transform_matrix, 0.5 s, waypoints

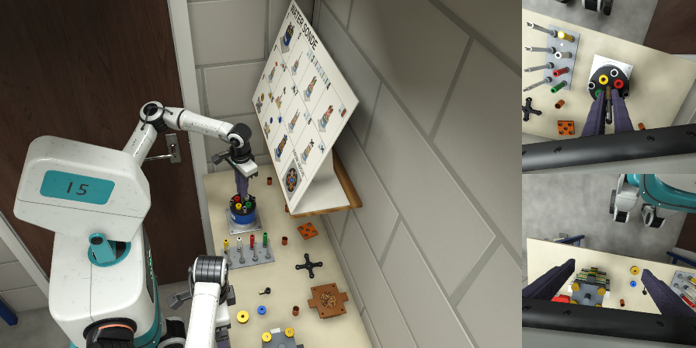R 295 -194 262, 0 0 -100, 0 100 0, 128. L 465 311 165, 0 0 -100, -37 93 0, 13. Base. Camera 280 -642 1254, 18 67 -72, 97 -25 1
right matrix: -1.000 0.000 0.000 0.295 0.000 1.000 0.000 -0.194 0.000 0.000 -1.000 0.262; gripper: 0.128
left matrix: -0.928 -0.372 0.002 0.465 -0.372 0.928 0.002 0.311 -0.003 0.001 -1.000 0.165; gripper: 0.013
base: 0.000 0.000 0.000

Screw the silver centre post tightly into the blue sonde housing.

right matrix: -1.000 0.000 0.000 0.295 0.000 1.000 0.001 -0.195 0.000 0.001 -1.000 0.262
left matrix: -0.926 0.378 0.002 0.466 0.378 0.926 0.001 0.310 -0.002 0.001 -1.000 0.166; gripper: 0.028
